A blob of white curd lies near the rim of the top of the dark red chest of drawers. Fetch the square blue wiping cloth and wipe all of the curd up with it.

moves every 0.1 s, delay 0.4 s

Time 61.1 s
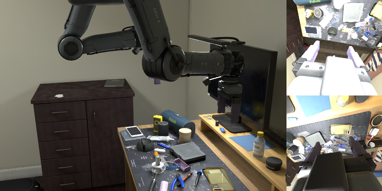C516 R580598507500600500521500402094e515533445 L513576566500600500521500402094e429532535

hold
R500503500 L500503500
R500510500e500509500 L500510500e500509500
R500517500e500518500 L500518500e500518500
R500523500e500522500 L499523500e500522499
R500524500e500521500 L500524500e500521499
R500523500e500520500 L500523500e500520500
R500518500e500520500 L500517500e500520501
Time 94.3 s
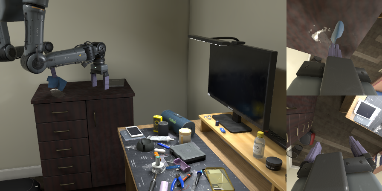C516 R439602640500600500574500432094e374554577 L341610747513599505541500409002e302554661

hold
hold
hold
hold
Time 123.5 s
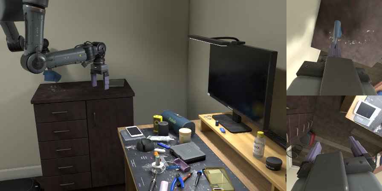C516 R439602640500600500574500432094e374554577 L318609795513599505541500409002e300546706

L517512509
L516516508
L512520504
L507523498
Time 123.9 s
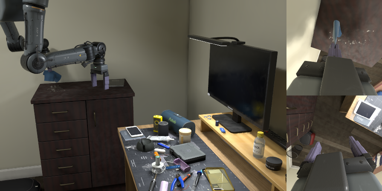C516 R439602640500600500574500432094e374554577 L319610795513599505541500409002e300546706

L505523495
L505521492
L505518490
L504516488
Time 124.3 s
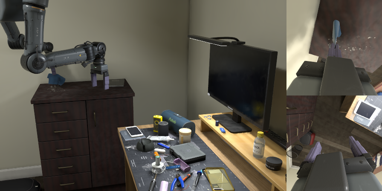C516 R439602640500600500574500432094e374554577 L325618798513599505541499409002e300543711

L504514489
L503512489
L503511488
L503508487
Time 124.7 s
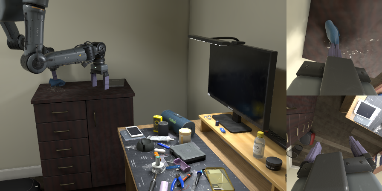C516 R439602640500600500574500432094e374554577 L327627794513599505541500409002e299544710

L504505486
L504504485
L505503484
L505502484
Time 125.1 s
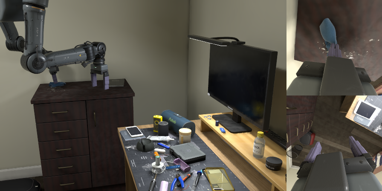C516 R439602640500600500574500432094e374554577 L329632789513599505541500409002e298546707

L506501485
L507501485e503506483
L507500485
L507500485
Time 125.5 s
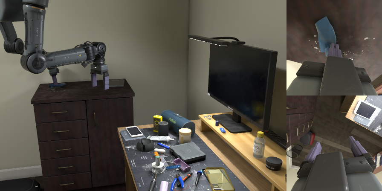C516 R439602640500600500574500432094e374554577 L331634782513599506541500409002e298548700

L507500486
L508500486
L509500487
L510501487
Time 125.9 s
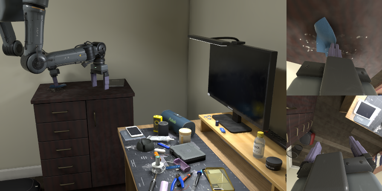C516 R439602640500600500574500432094e374554577 L334634775513599506541500409002e299551693

L510500487
L508500486
L506500485
L504500484
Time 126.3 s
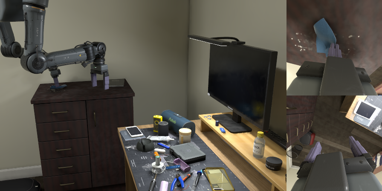C516 R439602640500600500574500432094e374554577 L338634769513599506541500409002e299553688

L503500484
L502500484
L502501484
L503501484
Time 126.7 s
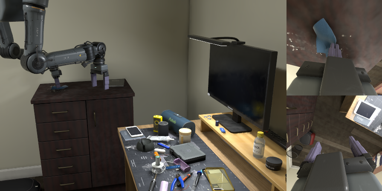C516 R439602640500600500574500432094e374554577 L341634763513599506541500409002e299554683

L503500484
L503500484
L503500483
L506500482
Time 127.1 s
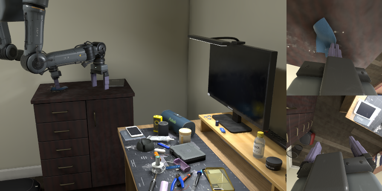C516 R439602640500600500574500432094e374554577 L342634756513599506541500409002e297555677

L507501481
L508501480
L508501480
L509500480
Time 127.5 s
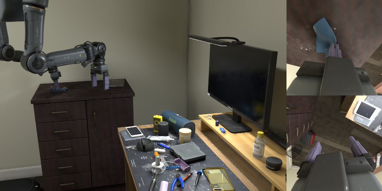C516 R439602640500600500574500432094e374554577 L344634749513599506541500409002e295555671

L509500480
L508501480
L508501482
L505500489
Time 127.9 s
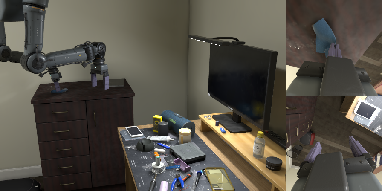C516 R439602640500600500574500432094e374554577 L348634740513599505541500409002e293555666

hold
L500500500
hold
hold
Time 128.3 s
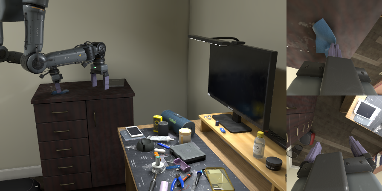C516 R439602640500600500574500432094e374554577 L351634732513599506541500409002e290555662

hold
hold
hold
hold
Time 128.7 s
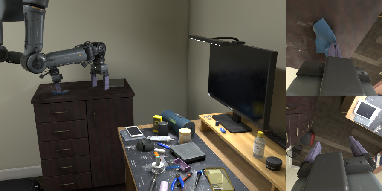C516 R439602640500600500574500432094e374554577 L352634731513599505541500409002e290555661

hold
hold
hold
hold
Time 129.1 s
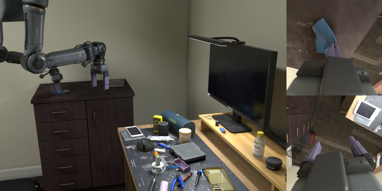C516 R439602640500600500574500432094e374554577 L352634731513599505541500409002e290555661

hold
hold
hold
hold
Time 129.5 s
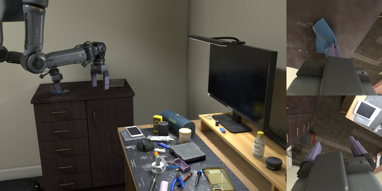C516 R439602640500600500574500432094e374554577 L352634731513599505541500409002e290555661

hold
hold
hold
hold
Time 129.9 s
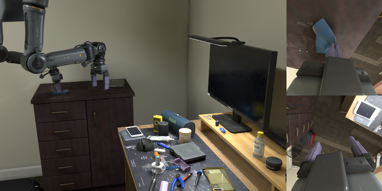C516 R439602640500600500574500432094e374554577 L352634731513599505541500409002e290555661

hold
hold
hold
hold
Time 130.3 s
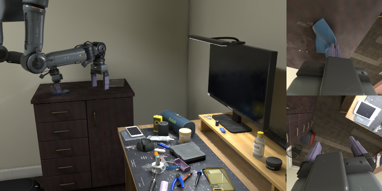C516 R439602640500600500574500432094e374554577 L352634731513599505541500409002e290555661

hold
hold
hold
hold
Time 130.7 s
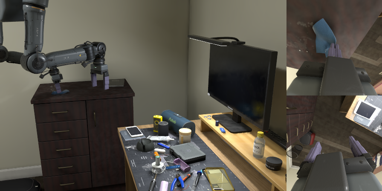C516 R439602640500600500574500432094e374554577 L352634731513599505541500409002e290555661

hold
hold
hold
hold
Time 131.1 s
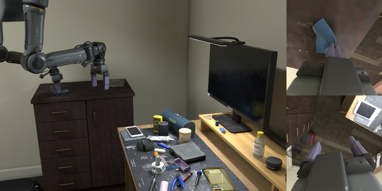C516 R439602640500600500574500432094e374554577 L352634731513599505541500409002e290555661

hold
hold
hold
hold
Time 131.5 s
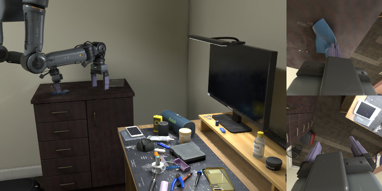C516 R439602640500600500574500432094e374554577 L352634731513599505541500409002e290555661

hold
hold
hold
hold
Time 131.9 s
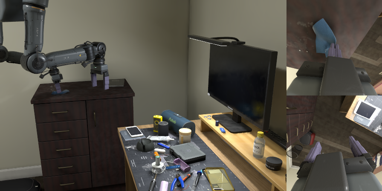C516 R439602640500600500574500432094e374554577 L352634731513599505541500409002e290555661

hold
hold
hold
hold
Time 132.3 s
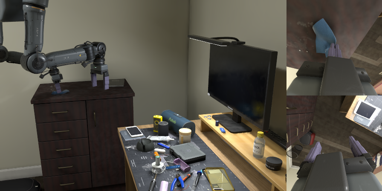C516 R439602640500600500574500432094e374554577 L352634731513599505541500409002e290555661

hold
hold
hold
hold
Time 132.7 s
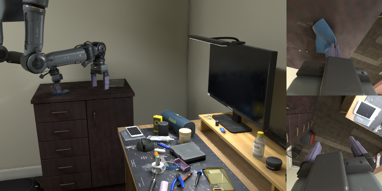C516 R439602640500600500574500432094e374554577 L352634731513599505541500409002e290555661

hold
L495486506
L490472513
L488468515
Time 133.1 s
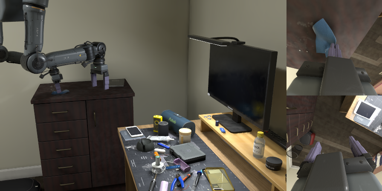C516 R439602640500600500574500432094e374554577 L352634731513599505541500409002e290555661

L488470515
L488481517
L487495520
L488510520
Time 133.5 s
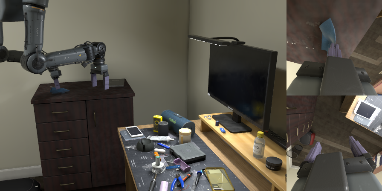C516 R439602640500600500574500432094e374554577 L348626735513599506541500409002e291554660

L491521518
L492524516
L493522516
L493518517
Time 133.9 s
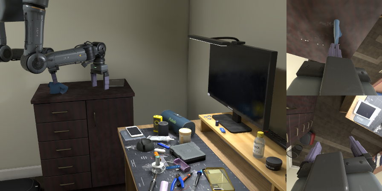C516 R439602640500600500574500432094e374554577 L343620743513599505541499409002e296555660

L493513519
L493508519
L493504519
L493502519502500501500
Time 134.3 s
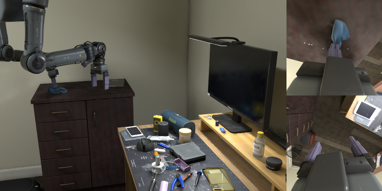C516 R439602640500600500574500432094e374554577 L339631750513599505541499409002e296555667

L493502520503500501500
L493501521504499502500
L494499522506499502500
L494499522506499502500
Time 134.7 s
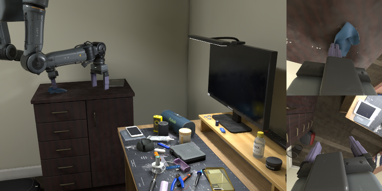C516 R439602640500600500574500432094e374554577 L336634758513599506541500409002e296555675

L493499521506499503500
L494499522507499503500
L493499522507499503500
L492499522506499503500
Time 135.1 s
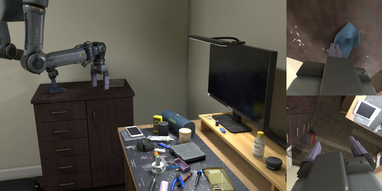C516 R439602640500600500574500432094e374554577 L333634768510599513541508409002e294554682

L492499522507499502500
L492500523507499502500
L491500524507499503500
L492499525508499504500
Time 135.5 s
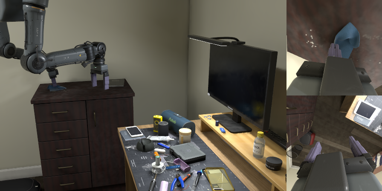C516 R439602640500600500574500432094e374554577 L330634778505597522542518411002e290553688

L492500524508499503500
L494500520506499502500
L497500517504499502500
L500501515503499502500
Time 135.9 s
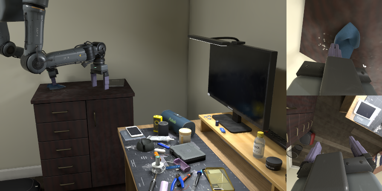C516 R439602640500600500574500432094e374554577 L326634788500595532542529414002e287551694

L502502513503500501500
L503502512503500501500
L506501511
L509500510
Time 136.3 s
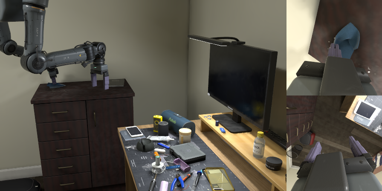C516 R439602640500600500574500432094e374554577 L324634797496592540542537417002e287548700

L509501509
L507501510
L504500511
L500500512
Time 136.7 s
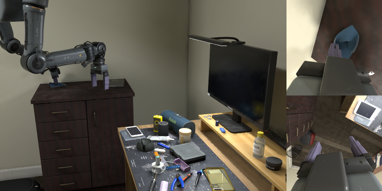C516 R439602640500600500574500432094e374554577 L326635802495590542542540419002e291546705

L497501512
hold
L499500502
hold
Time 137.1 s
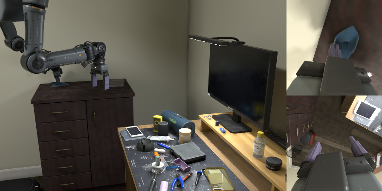C516 R439602640500600500574500432094e374554577 L328635807495590542542540419002e296544710

hold
hold
L501492494498500499500
L501484488496500498500
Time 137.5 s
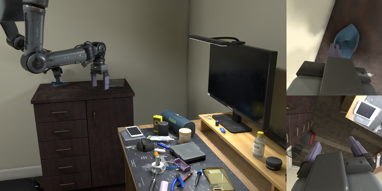C516 R439602640500600500574500432094e374554577 L327635809495591542542540419002e297542713

L501483480494501497500
L503486474492501497500e492512477
L504491468491501497500e498512475
L506495463490502496500
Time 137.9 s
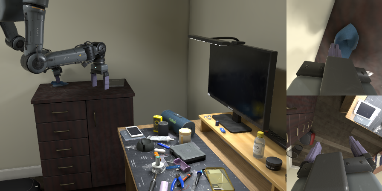C516 R439602640500600500574500432094e374554577 L327632807496591540542538418002e296543712

L506500462490502496500
L507506463490501496500
L508511463490501496500
L509513464490502496500
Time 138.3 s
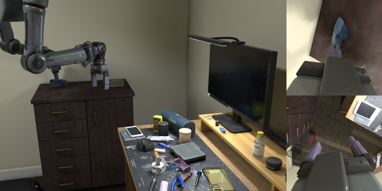C516 R439602640500600500574500432094e374554577 L329627795502596529543526413002e292548702

L509511468492501497500
L509510472494501498500
L509510473496501498500
L509508476497500498500
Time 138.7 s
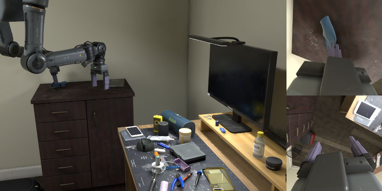C516 R439602640500600500574500432094e374554577 L332630778508599515542510410002e294552691

L505505485498500499500
hold
L500500501
hold
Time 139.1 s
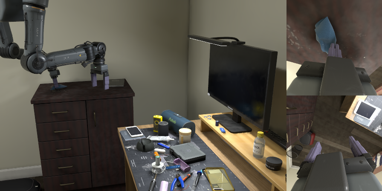C516 R439602640500600500574500432094e374554577 L337634766512599507541501409002e297554684

hold
hold
hold
hold
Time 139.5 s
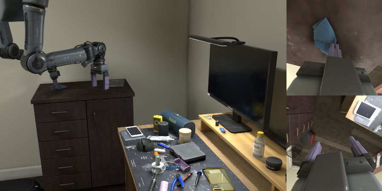C516 R439602640500600500574500432094e374554577 L338635763513599506541500409002e298554682

L505500488
L510500476
L513501469
L513500470
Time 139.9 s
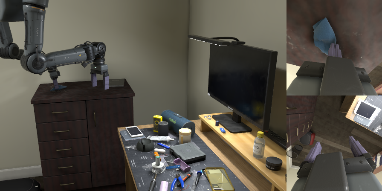C516 R439602640500600500574500432094e374554577 L338635763513599506541500409002e298554682

L512500472
L512501473
L511501475
L509501478
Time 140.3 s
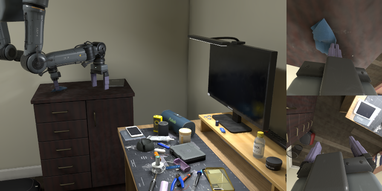C516 R439602640500600500574500432094e374554577 L342635753513599506541500409002e296555675

L508501480
L508502482
L507502483
L507503484
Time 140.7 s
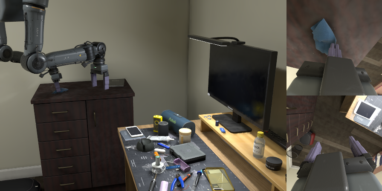C516 R439602640500600500574500432094e374554577 L347635742513599506541500409002e294555667

L506504485
L505504487
L503503492
hold
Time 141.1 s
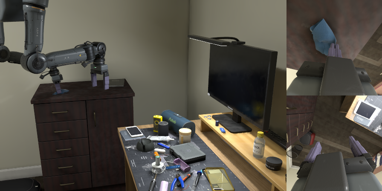C516 R439602640500600500574500432094e374554577 L351636734513599506541500409002e291555663

L500503498
hold
hold
L500502498499500500518
